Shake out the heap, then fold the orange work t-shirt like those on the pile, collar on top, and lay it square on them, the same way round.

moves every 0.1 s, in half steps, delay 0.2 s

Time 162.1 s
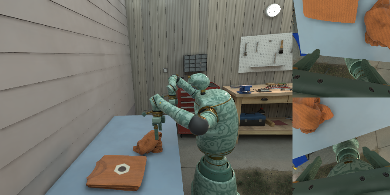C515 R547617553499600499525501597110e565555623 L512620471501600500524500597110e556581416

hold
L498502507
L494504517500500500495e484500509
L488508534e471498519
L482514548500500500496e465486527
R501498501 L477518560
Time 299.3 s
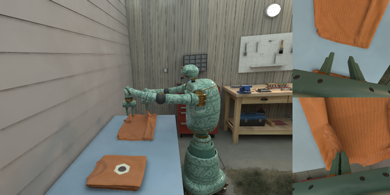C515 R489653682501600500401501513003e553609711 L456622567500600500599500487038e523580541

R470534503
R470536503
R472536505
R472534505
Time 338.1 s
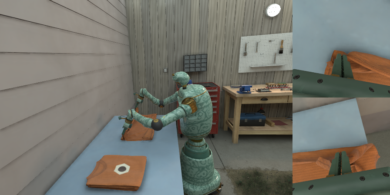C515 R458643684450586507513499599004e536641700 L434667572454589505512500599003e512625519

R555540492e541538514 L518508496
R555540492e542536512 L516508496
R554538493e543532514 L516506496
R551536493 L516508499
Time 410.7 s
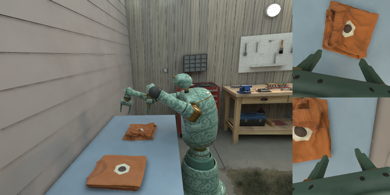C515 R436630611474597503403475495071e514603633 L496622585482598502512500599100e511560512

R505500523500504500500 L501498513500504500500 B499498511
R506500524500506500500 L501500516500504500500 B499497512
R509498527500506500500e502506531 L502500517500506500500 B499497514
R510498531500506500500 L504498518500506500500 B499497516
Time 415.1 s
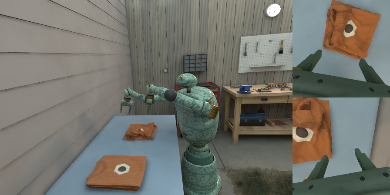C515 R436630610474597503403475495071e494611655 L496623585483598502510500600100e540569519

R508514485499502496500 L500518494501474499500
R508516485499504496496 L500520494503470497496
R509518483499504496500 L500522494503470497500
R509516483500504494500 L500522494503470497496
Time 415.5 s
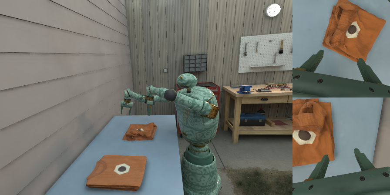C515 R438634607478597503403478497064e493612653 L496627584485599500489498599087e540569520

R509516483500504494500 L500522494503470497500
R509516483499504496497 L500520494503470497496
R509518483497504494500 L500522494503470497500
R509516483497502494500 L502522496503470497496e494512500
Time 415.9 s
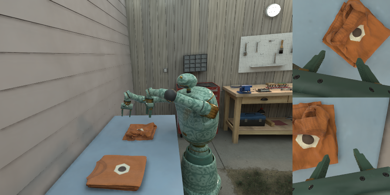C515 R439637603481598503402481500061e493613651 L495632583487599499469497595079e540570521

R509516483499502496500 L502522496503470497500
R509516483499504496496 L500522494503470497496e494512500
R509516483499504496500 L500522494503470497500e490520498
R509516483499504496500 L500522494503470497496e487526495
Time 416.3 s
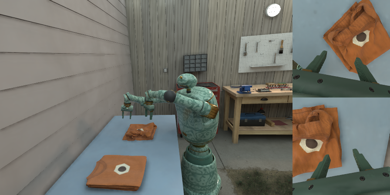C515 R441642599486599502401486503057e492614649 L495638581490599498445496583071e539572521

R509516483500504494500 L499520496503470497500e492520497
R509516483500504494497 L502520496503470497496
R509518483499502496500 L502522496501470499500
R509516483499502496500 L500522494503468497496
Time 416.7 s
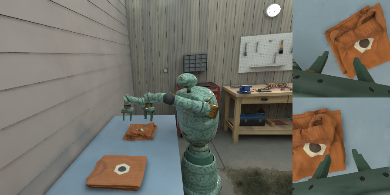C515 R443645596489599502401489506054e492615647 L495642580493600498429496570063e537576520

R509516483499504496500 L500522494503468497500
R509516483499504496496 L500522494503470497496
R509516483499504496500 L502522496502470496500
R509516483497504494500 L500520497503470497495
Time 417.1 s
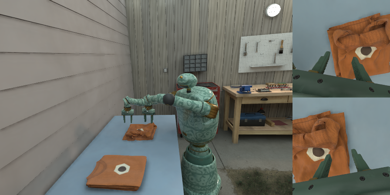C515 R444649592493600502401493508050e492617644 L495647579495600498414497551055e537577520

R509516483497504494500 L499520496503470497500
R509516483499502496497 L500522494503470497500
R508514485500502497500 L502520496501474499500
R507512487500502497500 L501516499501478499496
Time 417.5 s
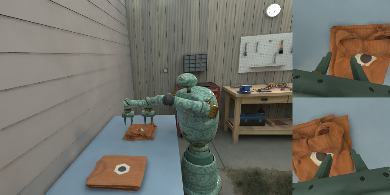C515 R446653588497600500401497511047e492618642 L495652578499600499405499530050e536578521

R506508489499502496500 L501512499501482499500
R504506493 L500508497501488499500
L501502499500494500500
hold
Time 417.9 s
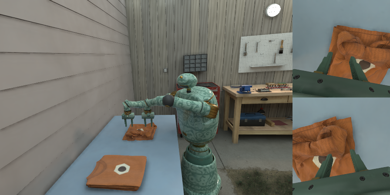C515 R447656585500600500401500512047e492620639 L495656578500600500401500514046e536580521

L501498501
R500498500
L500500500
R501504499 L500506500
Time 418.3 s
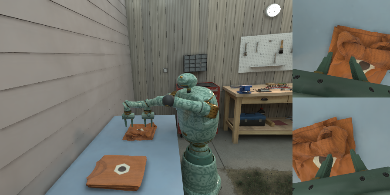C515 R447656585500600500401500512047e492620639 L495656578500600500401500513046e536580521

R501512499 L501514501
R501522499 L501524501
R501528499500502500497 L500532500
R501534499 L500538500
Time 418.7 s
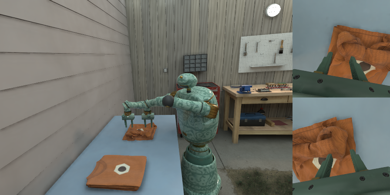C515 R447658585500600500401500512047e492621639 L495658578500600500401500513046e536581521

R501538499 L501540501
R500536497 L501540501
R500530497 L499534501500500500497
R501524499 L500526500
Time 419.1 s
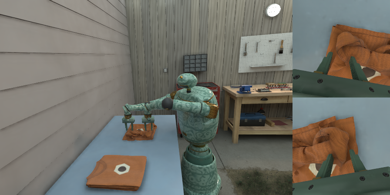C515 R447667585500600500401500513044e493626638 L494668578500600500401500513046e534587522

R501516501 L501518501
L501508501
R501500499
hold
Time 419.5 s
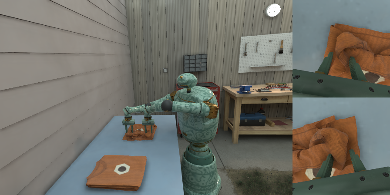C515 R447671585500600500401500513044e494628638 L494672578500600500401500513043e534590523

hold
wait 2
R501498501500500500486 L501498499500500500486
hold
hold
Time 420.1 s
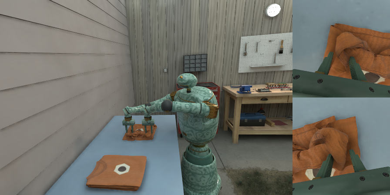C515 R447671585500600500401500513042e494629638 L494672578500600500401500513031e534590523

R500500500500500500497 L501500501
hold
hold
R501498501500500500490 L501498499500500500490
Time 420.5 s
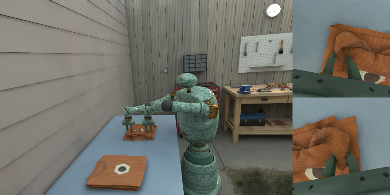C515 R447671585500600500401500513027e494629638 L494672578500600500401500513029e534590523

R503498500500500500490 L503498500500500500490
R500498500501500501497 L501498501500500500493
hold
hold
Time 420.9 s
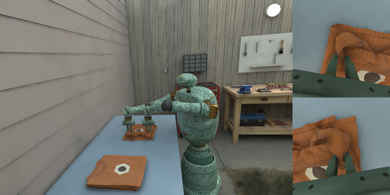C515 R447671585500600500401500513014e494628638 L494672578500600500401500513014e534590523

L501500499
R503500500499500501493 L501500499500500500493
R503500500499500501493 L501500499500500500493
R500498500500500500500 L501500501500500500495
R500498500
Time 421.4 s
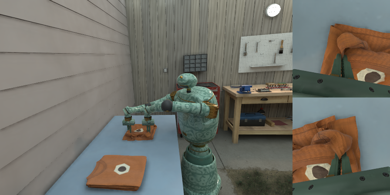C515 R447671585500600500401500513005e494629638 L494672578500600500401500513004e534590523

hold
hold
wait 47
R501492499 L501490499
R500484497 L502482496
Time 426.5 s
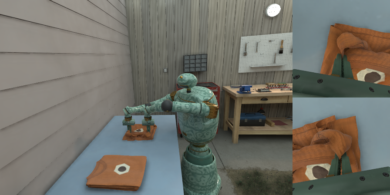C515 R447671585500600500401500513005e494629638 L494672578500600500401500513002e534590523

R500474494 L502474493
R502468490500500500495 L499468490
R500466486 L498466486
R498468480 L498466480
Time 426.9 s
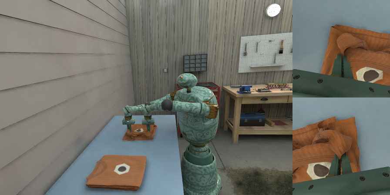C515 R447667584500600500401500513005e493626637 L494668577500600500401500513002e534587521

R498474474 L501472475
R498480469 L498480469
R494484462 L495484463
R493488457 L494488459
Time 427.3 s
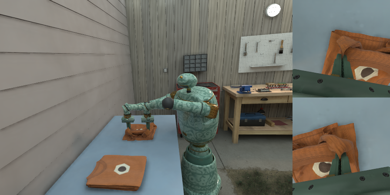C515 R447661579500600500401500513004e492622632 L493662572500600500401500513002e535583516

R493492457 L496494457
R494498459 L497498459
R495506460 L497506462500500500500
R495512463 L497512465e502502476
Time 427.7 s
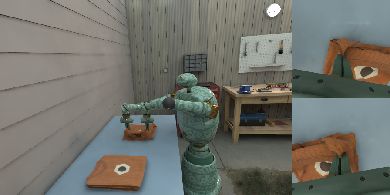C515 R445659571501600500401501513004e491619624 L492660564500600500401500513002e536582510

R495516469 L498516469e502502482
R497516473 L499518473
R499514479 L499516479
R499512484 L500512486
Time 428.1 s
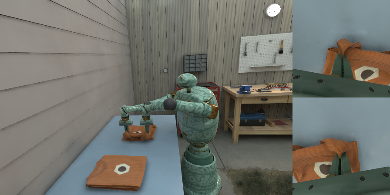C515 R444662563501600500401501513004e492619615 L491662557500600500401500513002e536582505

hold
R499500499499500501500 L501500499
R500498500
hold
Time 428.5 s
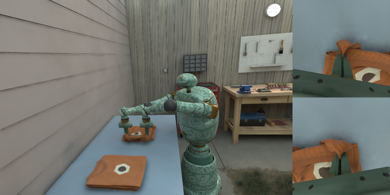C515 R444665559501600500401501513004e493619611 L491665553500600500401500513002e536583502

hold
R501498501
hold
hold
hold
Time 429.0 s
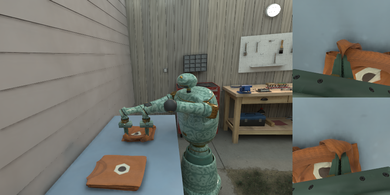C515 R444665559500600500401500513004e493619611 L491665553500600500401500513002e536583502

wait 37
R501498499499504501500 L501498499501498499500
R500496497499510501500 L501496499504494499500
R500496497497518503500 L502496496509490497500
R500494494496522504500 L502496496510488496500
R500494494496526504500 L502496496513486496500
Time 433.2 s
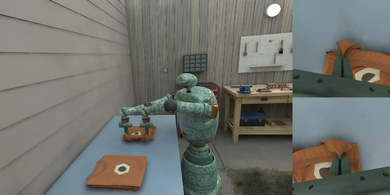C515 R444664559500600499401500516004e493619611 L491665553500600502401500511002e536583502

R499494493496530504500 L502494493513484496500
R500494492496532504500 L503494492514484495500
R500494492494532505500 L502496493514484495500
R499494490494532505500 L502498493514482495500
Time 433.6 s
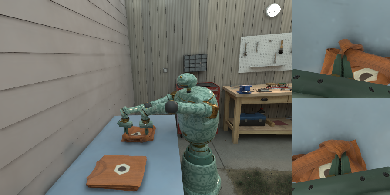C515 R444664558497600497406498535004e493620613 L490664552502599511400502501002e537584497

R499496490496532504500 L502496493514482495500
R499496490496534504500 L502496490516484496500
R499496490494534505500 L502498490514484495500
R497496491494532505500 L503498492514482495500
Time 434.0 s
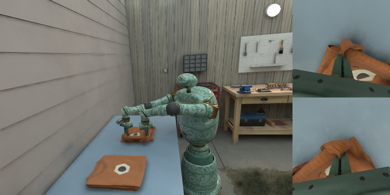C515 R444663556493600495418497557004e493620614 L490663550503597522401506488002e539586491

R497496491494532505500 L503498492514482495500
R497496489494532505500 L503498492514484495500
R496498490494532505500 L502498490514484495500
R496498490494534505500 L503498489514484495500
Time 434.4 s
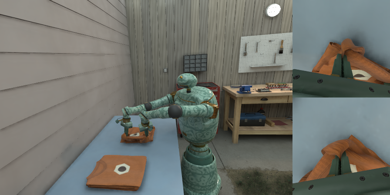C515 R444662554488599493434497575004e493620614 L490663548503594533403511476002e541588484

R496498490494534505500 L503500489514484495500
R496498490494532505500 L503500489513484493500
R495500489496532507500 L503502489514484492500
R495502489496532507500 L506502489516484493500
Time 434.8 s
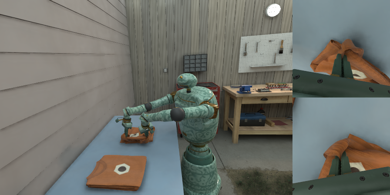C515 R443662551484598493454499589003e493620613 L489662546500590544407517466002e544591478

R495500489494534505500 L505502487514484495500
R495500489494534505500 L505504487513484493500
R493502487496532507500 L505506487513484493500
R493504487496532507500 L506506486514484495500
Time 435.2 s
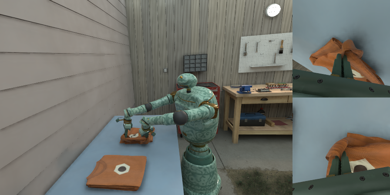C515 R443663548480598493477502597003e494620611 L489663543497584554413524457002e547595472

R492502488496534507500 L506506486516484493500
R492502488496534507500 L506506486514484492500
R490504487496534507500 L507508487513484493500
R492504488496530507500 L507508487513486493500
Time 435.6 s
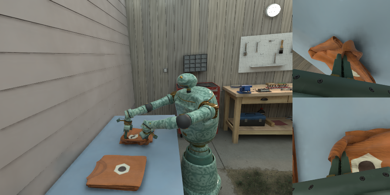C515 R442664545476597496500505600003e495620607 L489664540492578562420532449002e551599467

R492504491496526507500 L507508487510490493500
R492504494497522506500 L509506492509492495500
R492502497500516506500 L509504495506496495500
hold
